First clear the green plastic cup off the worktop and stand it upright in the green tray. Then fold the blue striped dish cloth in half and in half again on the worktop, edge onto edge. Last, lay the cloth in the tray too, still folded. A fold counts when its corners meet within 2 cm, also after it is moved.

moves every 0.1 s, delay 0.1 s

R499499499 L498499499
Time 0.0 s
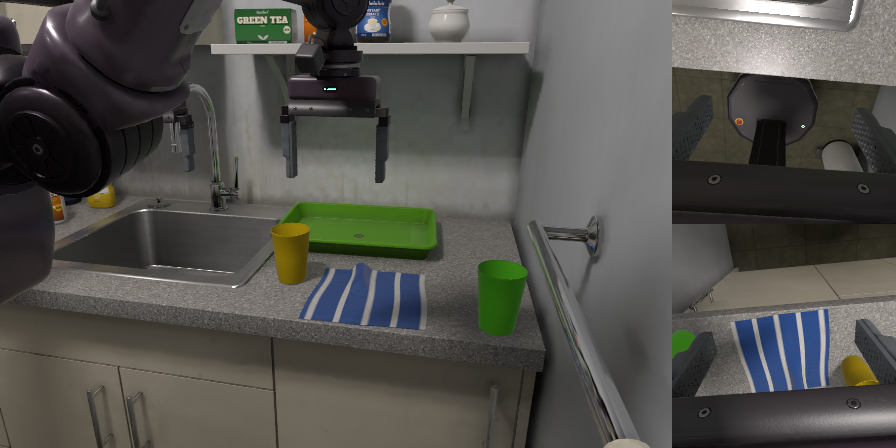C519 R497542414500600500403500522110e493461338 L419550465500600500597500478110e348473441

hold
R501500499501498499500
R505500498502496498500 L499500499
R509501498503493498500
R514502497503490497500e505507494
R518503496504488495500e507510492
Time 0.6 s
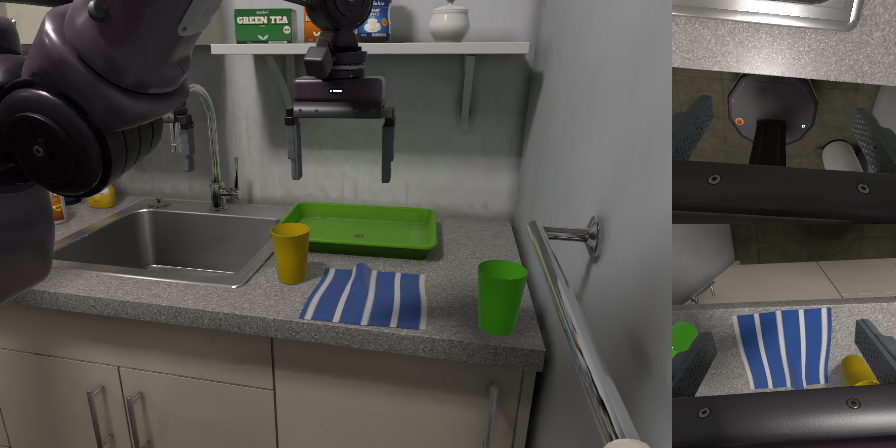C519 R500542413502600503401501514110e494463335 L419550465500600500597500478110e348473441

R520504496504485494500e507511490
R522505496504483492500e507512489
R524506495504481491500e507514488
R524507494503478490500e508516488
R524509494502476489500e509518488
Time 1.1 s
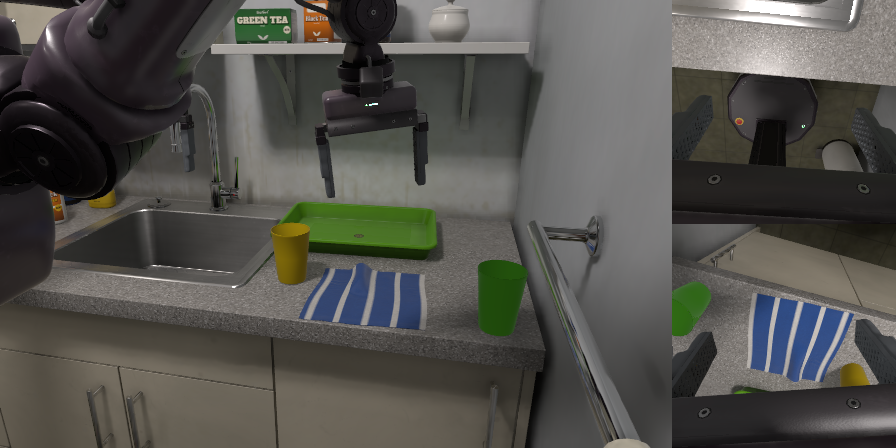C519 R513546411513598513403515482110e498470327 L419550465500600500597500478110e348473441

R524511495500475487500e510520490
R523512496499474486500e510522491
R521512496497473486500e510523492
R519512497496473486500e510523494
R517513499495472485500e510523496
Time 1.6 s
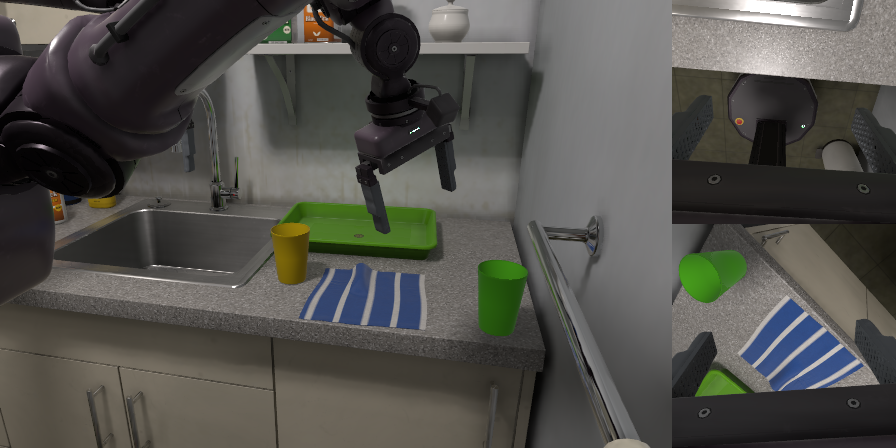C519 R527552409527594521429535439110e503483320 L419550465500600500597500478110e348473441

R514512500493472484500e510522498
R511511502492473484500e510522499
R509510503492475485500e510523501
R508509504492476485500e509522504
R506507505491478486500e508517503
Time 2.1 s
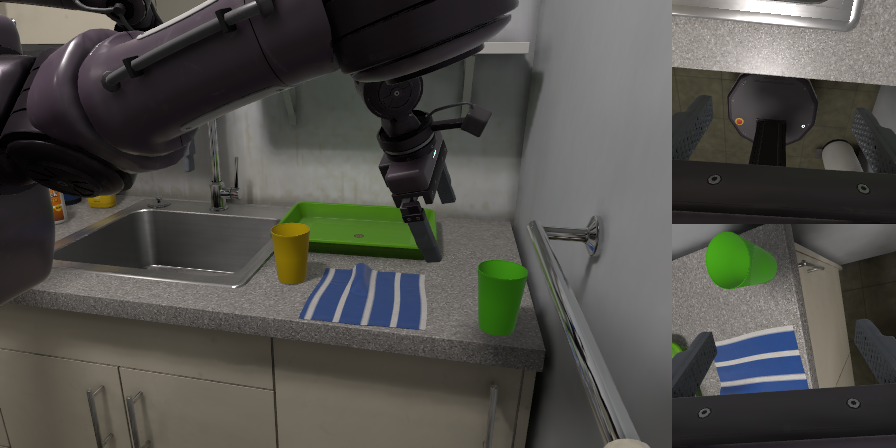C519 R534559411541587526480537409110e507494319 L419550465500600500597500478110e348473441

R504505505491480487500e508517505
R502504505492482488500e507516506
R501503505493485490500e505510504
R501502504494488492500e504507504
R500501503496491494500e504509505
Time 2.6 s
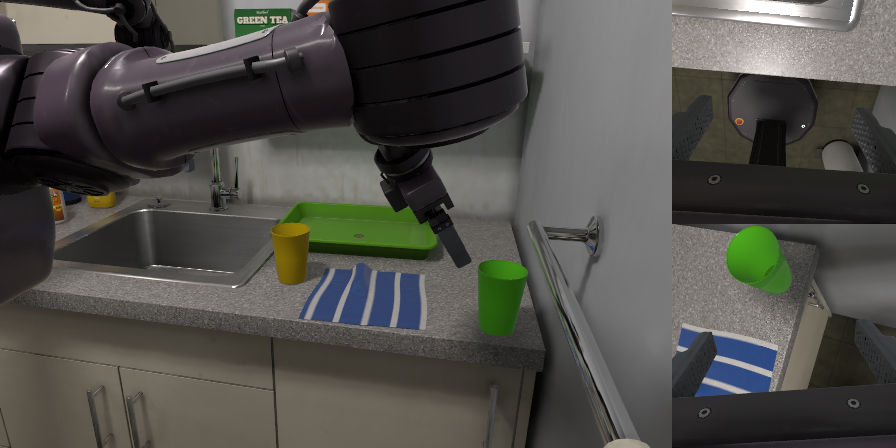C519 R537562414550582529519522404110e510501321 L419550465500600500597500478110e348473441

R499500502497494496500
R499499500
R499499499500499499500
hold
hold
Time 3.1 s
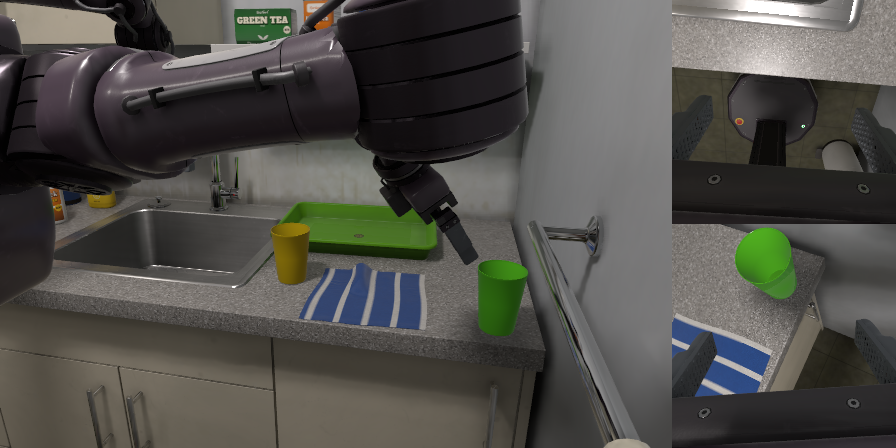C519 R537563415552580530528517406110e510502321 L419550465500600500597500478110e348473441

hold
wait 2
R498498498
hold
R498498499
hold
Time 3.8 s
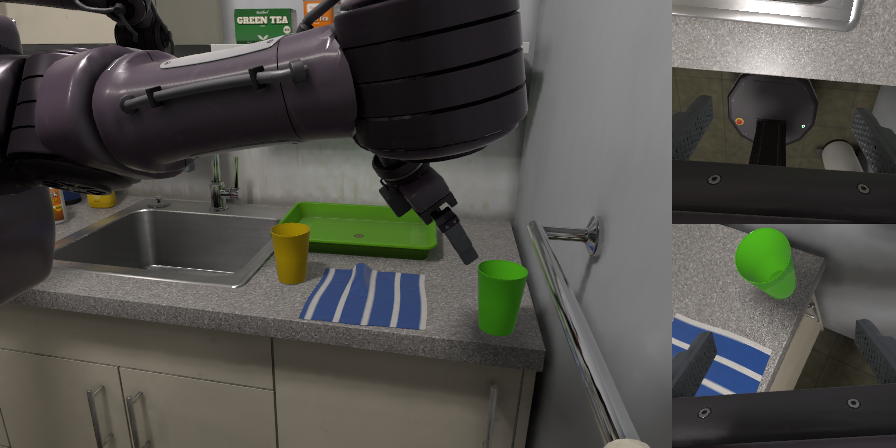C519 R537563415552580530528518406110e510502321 L419550465500600500597500478110e348473441

hold
R504504503499499498492 L493499502e498496498
R510510508498497496500e505498512 L487499505e493491495
R517518515497495493500e508500517 L478499509e488488493
R523523520496493491500 L472499512e483491495
R526525522495492490500 L470499514e481496499
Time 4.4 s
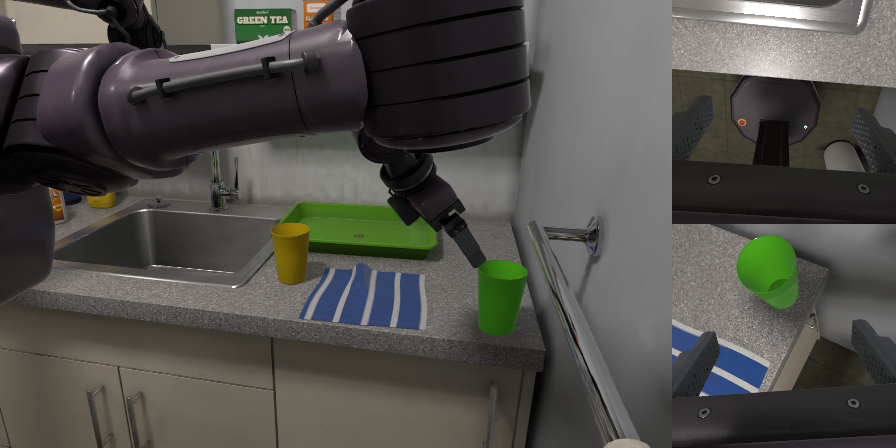C519 R543569420556577530534511407102e513503327 L412550469500600500597500478110e342469439

R525524521496493490500 L472500513e483499501
R519519515497495492500 L478500510e488500501
R512512509498496494500 L485499505e494500500
R505504504 L492499501
hold
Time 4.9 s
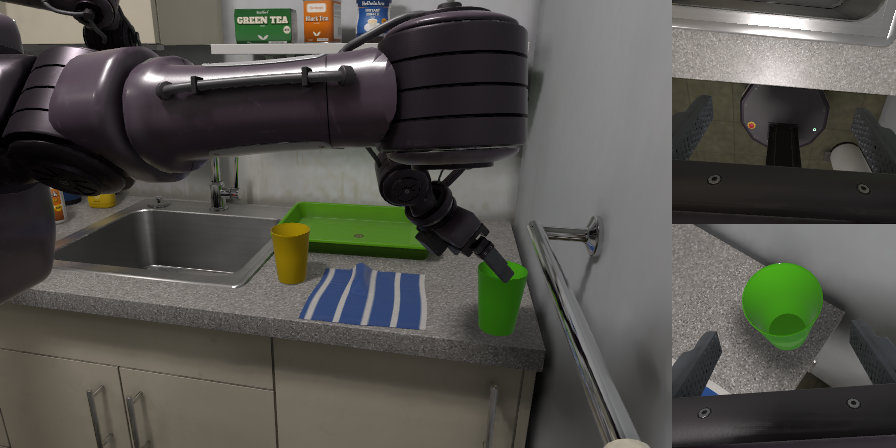C519 R554580429563571531545500411102e516507334 L401550475500600500597500477110e334468439

R499499499
R499499499
hold
hold
L498499498
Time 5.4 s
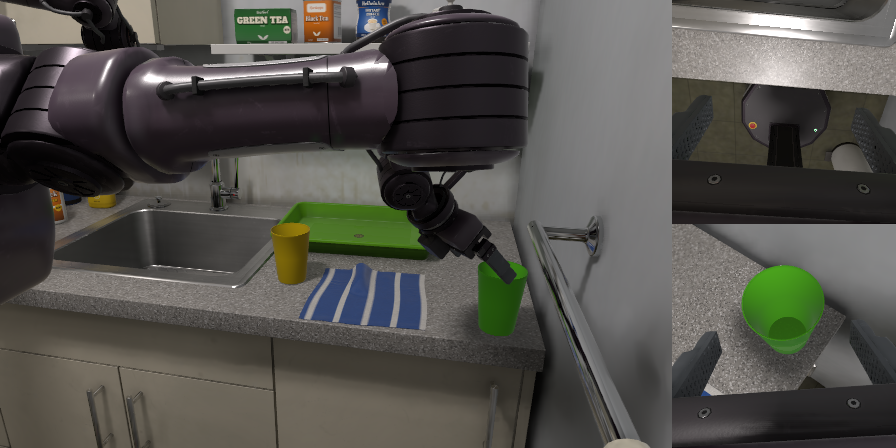C519 R554580429563571532545500411102e516507334 L401550475500600500597500478110e335468439

L497499498
hold
L498499499
hold
hold
R504504502
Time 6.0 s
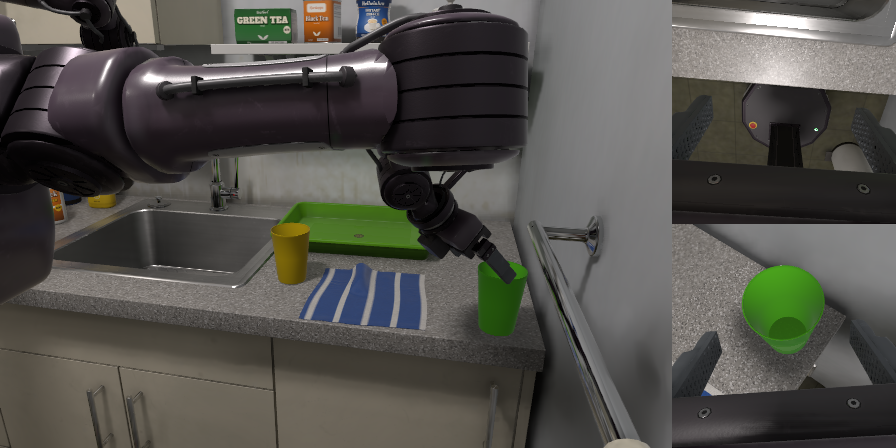C519 R554580429563571532545500411102e516507334 L401550474500600500597500478110e334468439

R510510505
R513515506
R515516507
R514516507
R512515506
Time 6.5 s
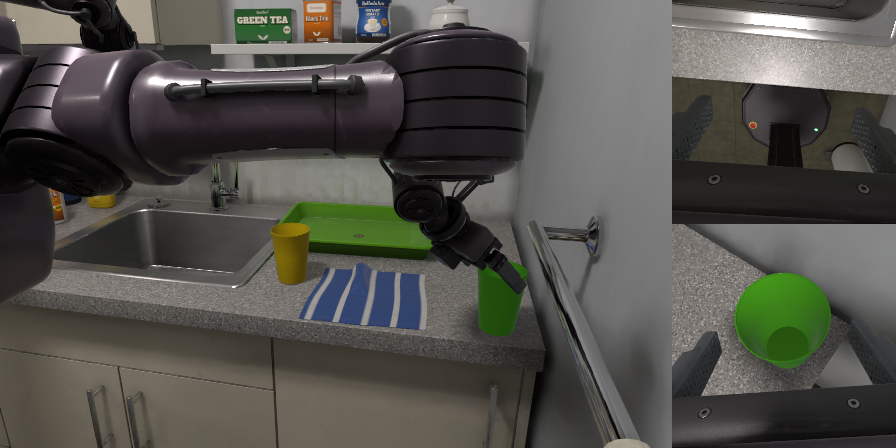C519 R561587432563571531545500410102e517511338 L401550475500600500597500478110e334468439

R510512505
R509510504
R504505502
hold
R499498499
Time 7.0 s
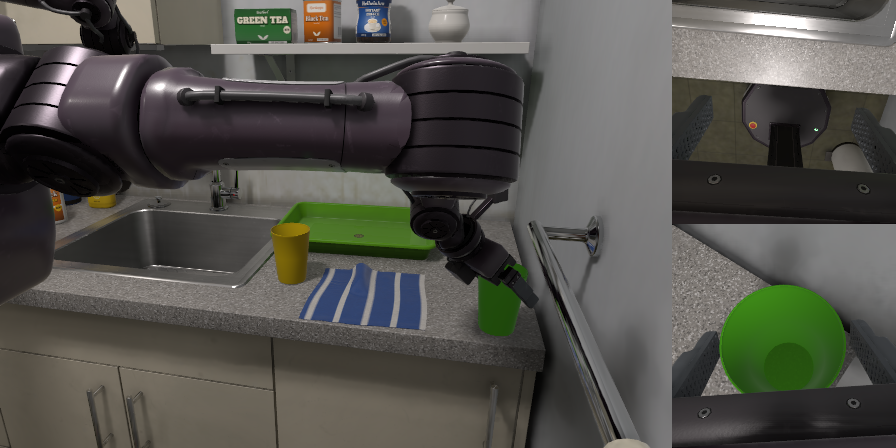C519 R566593435563571532545500411102e518514341 L401550474500600500597500478110e334468439

R499498499500500500497
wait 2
R499499499500500500496
hold
R498499499500500499497
hold
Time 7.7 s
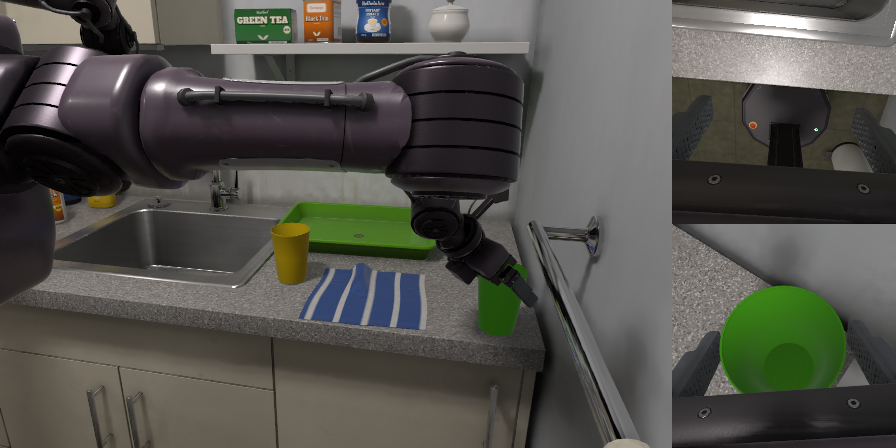C519 R566593435563571531545500411095e518514341 L401550474500600500597500478110e334468439

R499498499500500500497
R499498499
R499498499500500500497
hold
R499499499500500500497
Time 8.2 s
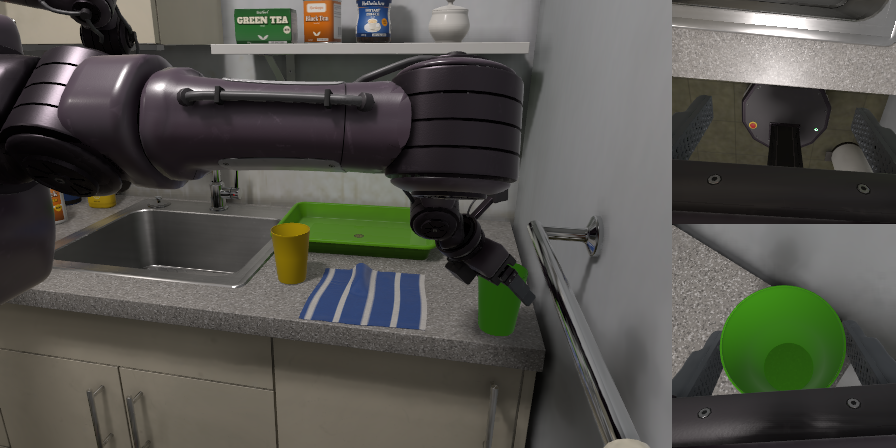C519 R566593434563571531545500411089e518514341 L401550474500600500597500478110e334468439

hold
R498499500500500500497
hold
R499498499501500500497
hold
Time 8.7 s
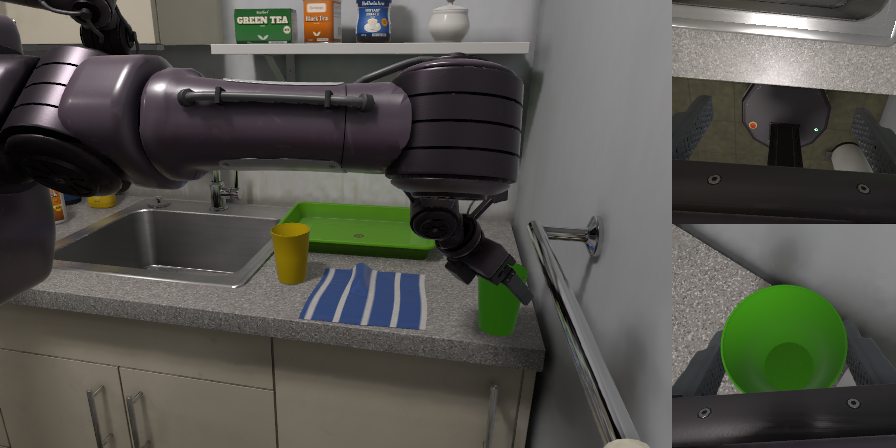C519 R566593435563571531545500411080e518514341 L401550474500600500597500478110e334468439

R499499499500500500497
R499499499
R499498499500500499497
hold
R498499499500500500497
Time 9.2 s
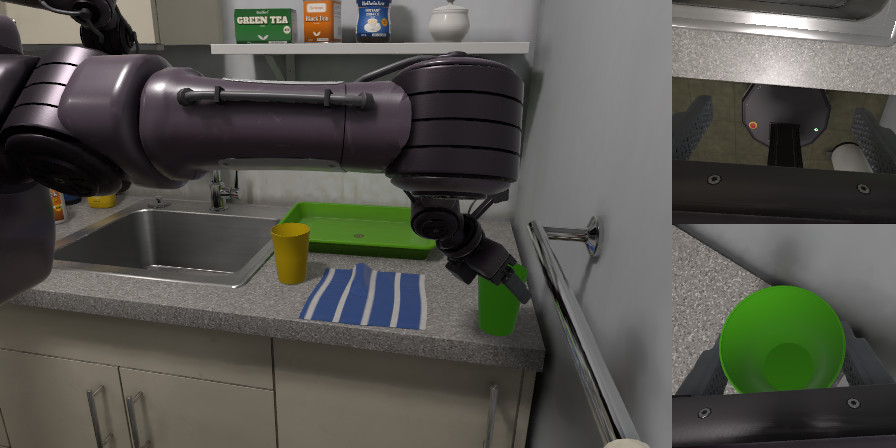C519 R566593435564570532545500411075e518514340 L401550474500600500597500478110e334468439

hold
hold
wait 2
R497489500
R493479501
R489469505500499500500
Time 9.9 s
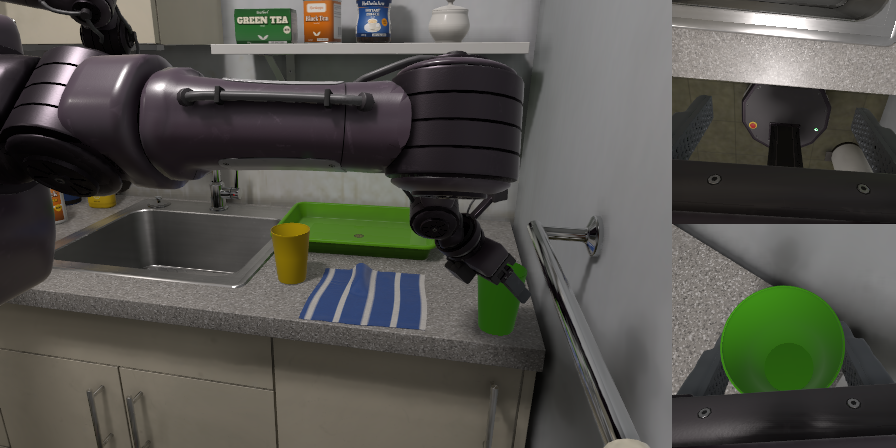C519 R566590435563571532545500411073e518513340 L401550475500600500597500478110e334468439

R486465511500498500500
R483470525500495500500
R481480539500493500500
R482491548500491500500
R483498551500490500500
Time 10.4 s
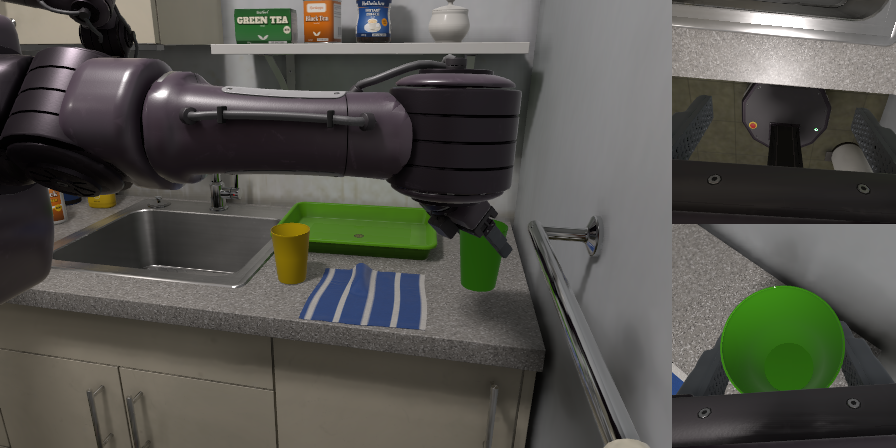C519 R557576449560571537553500415073e519520349 L400550474500600500597500478110e334468439

R483501551500489499500
R482501551500489499500
R482500551501489500500
R481500551501489500500e491512540
R482501551500489500500e489507542
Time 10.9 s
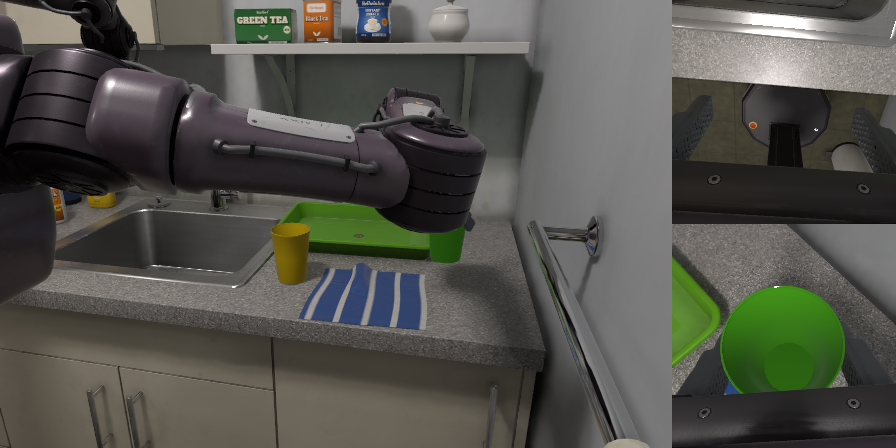C519 R548577481550571549570500429073e516529369 L401550474500600500597500478110e334468439

R482500552501489500500e486508542
R482501551501490500500
R482502550501490499500
R483500548501490499500
R484500544500490500500
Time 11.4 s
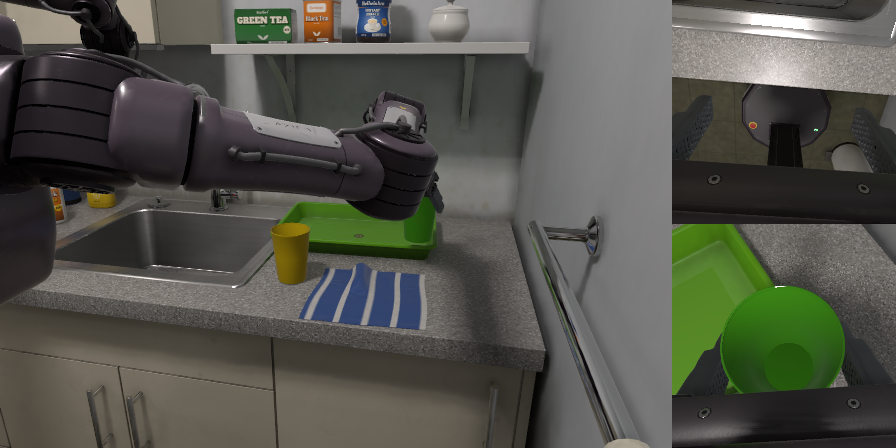C519 R540579507541571558582500443073e507532392 L401550475500600500597500478110e334468439

R487499533500492500500
R491499521501495500500
R496499508
hold
hold
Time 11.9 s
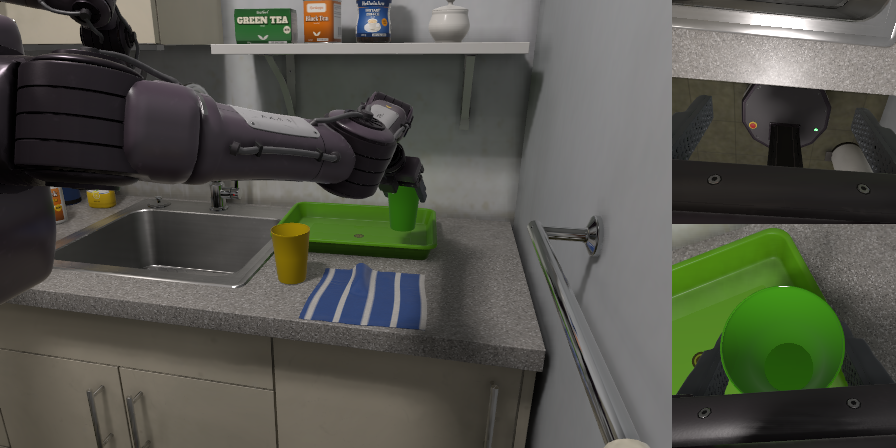C519 R535579521534571562587500452073e501530401 L401550475500600500597500478110e334468439

hold
R498499499
hold
hold
hold
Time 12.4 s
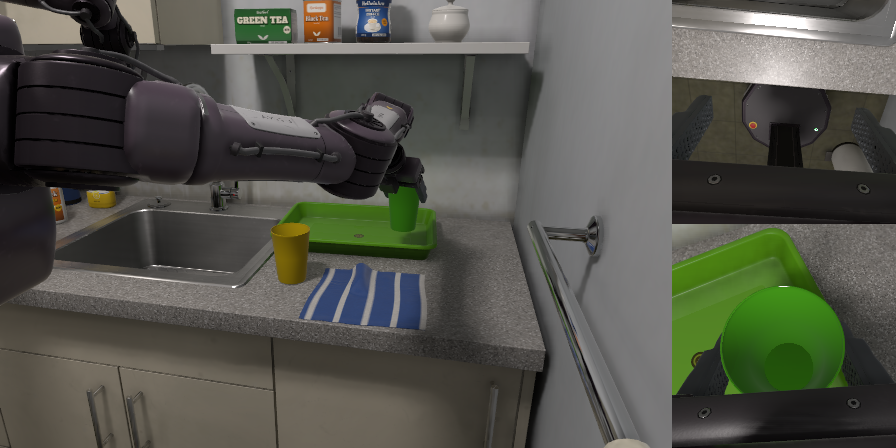C519 R536579521534571562587500451073e501531401 L401550475500600500597500478110e334468439

hold
R497507498
R496515498
R496519499
R497519499
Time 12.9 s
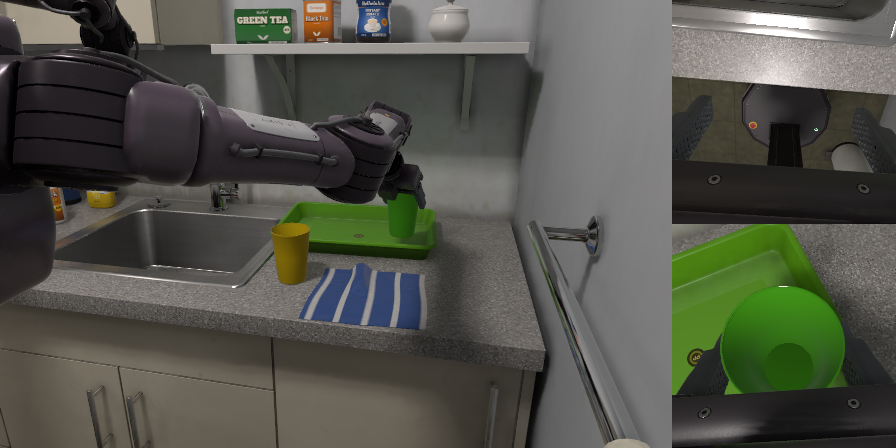C519 R535585521534571562587500451073e501533401 L401550474500600500597500478110e334468439

R497516499
R498511498
R498507498
R498507498500499500529
R498504499
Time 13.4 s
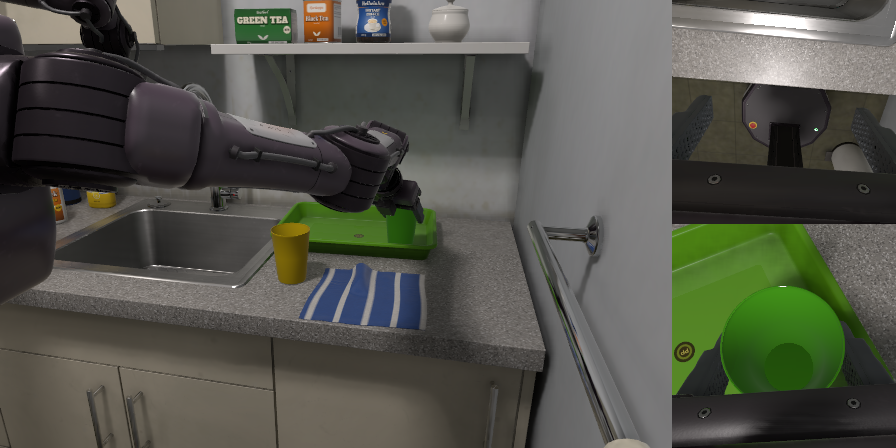C519 R534592521534571562588500452073e499535402 L401550474500600500597500478110e334468439

hold
hold
hold
hold
hold
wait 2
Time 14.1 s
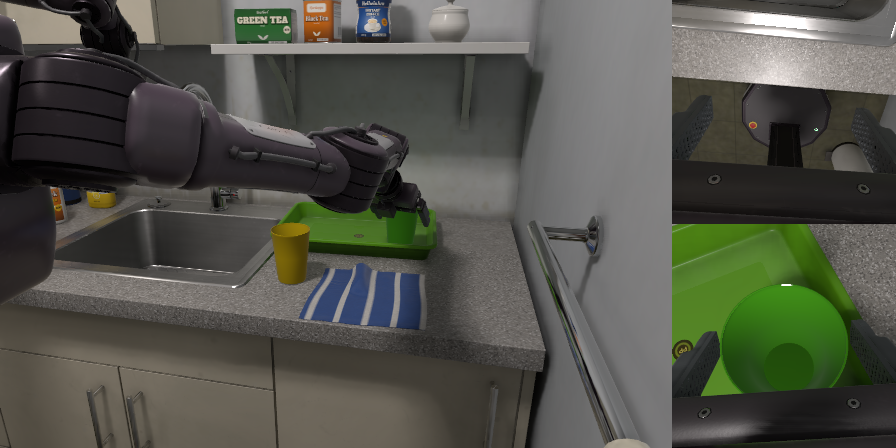C519 R534593521534571562588500452102e499535402 L401550474500600500597500478110e334468439

R496492492
R492485486
R488477478
R486472470498500500460
R488477460495498501460
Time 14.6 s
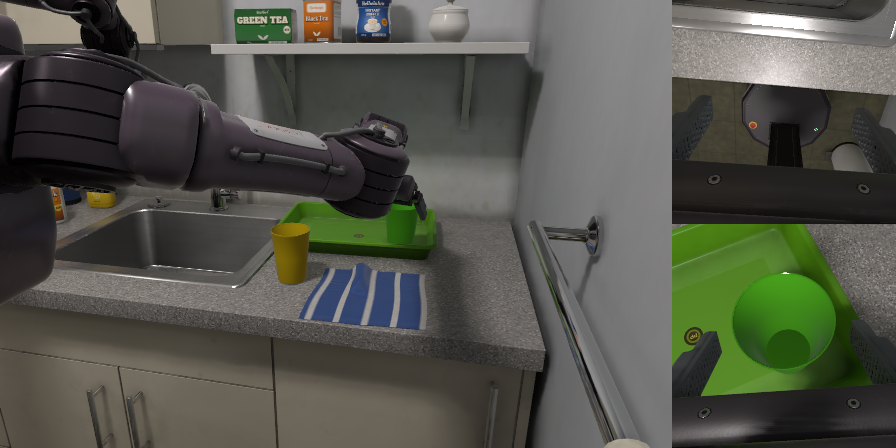C519 R530584512534571561588500452102e507534392 L401550474500600500597500478110e334468439

R491485453492496503460
R496497449488495504500
R500507448485494505460
R502511448484493506460
R503512448484493506462
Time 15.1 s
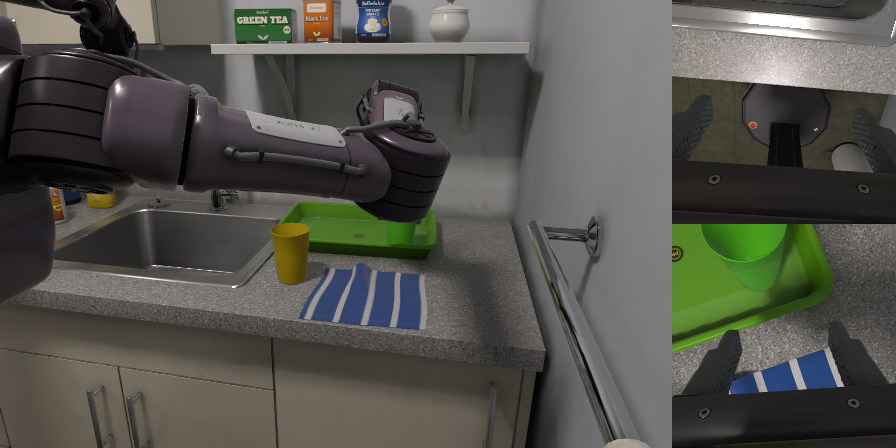C519 R529583485523585547592497462062e514530378 L401550474500600500597500478110e334468439

R503512447483493506500
R502512447483492505500e505489489
R503511447484492505500e505486490
R503511448484493505500e504486489
R503514451485494505500e503487491
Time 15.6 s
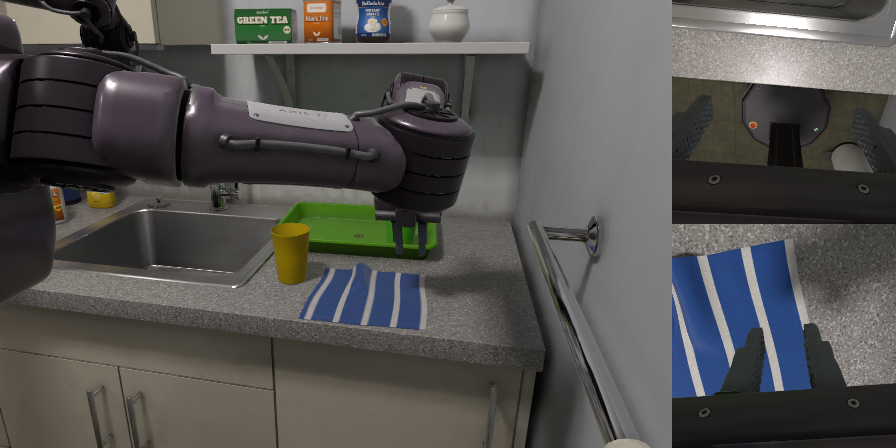C519 R531590457509597522597496476030e517524369 L401550474500600500597500478110e334468439

R503517456487495505500e503488494
R502519465490496504500e502491497
R501519472492497502500e500496497
R500520478494497502500
R500522481495498502500
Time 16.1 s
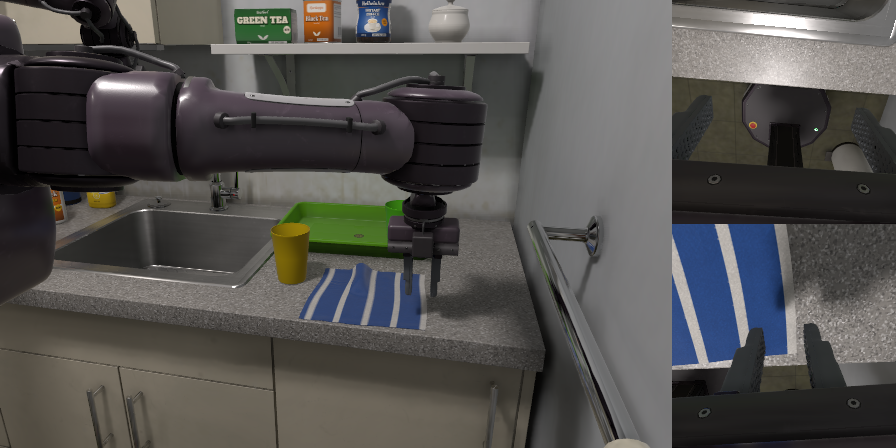C519 R533601439502600504599499484030e519520365 L401550474500600500597500478110e334468439

R501520485496499501500
R501515489498499500500
R499508494499499500500
hold
R498499499
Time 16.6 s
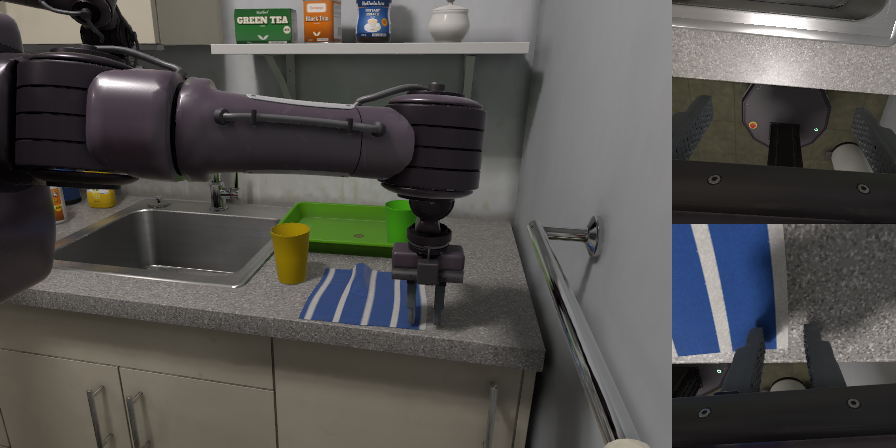C519 R533608434500600500599500486030e518521364 L401550474500600500597500478110e334468439

hold
hold
R499502498500502500500
R498505498500503500500
R498505498
R498502499
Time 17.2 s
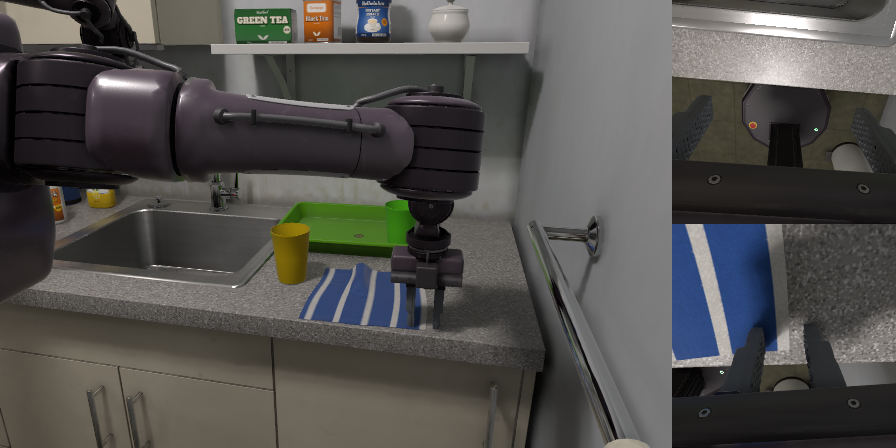C519 R533610434500600500599500483030e518522364 L401550474500600500597500478110e334468439

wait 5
R498501499500500500491
hold
R497501500500500499482
R495501500
R493501500500500500471
